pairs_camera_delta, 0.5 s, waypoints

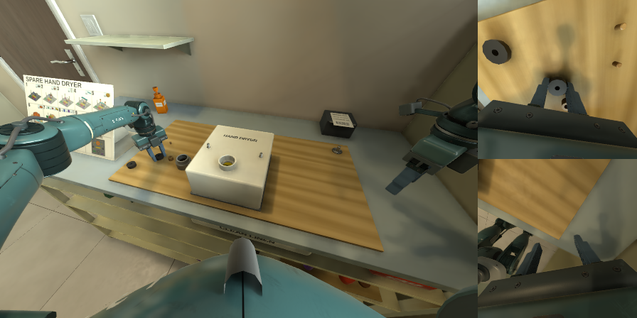R 365 51 353, 0 73 68, 89 -31 34, 64. L -344 -13 685, 1 73 68, 67 -51 54, 33. Base. Head 1 43. Camera 484, 0 -73 -68

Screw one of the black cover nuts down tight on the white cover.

R: position x=+0 y=+0 z=+0 | L: position x=+40 y=-60 z=-71 rotation rx=+0.3 ry=-5.6 rz=-4.9 grip=-6 | base forward=+0 left=+0 turn_left=+0.0
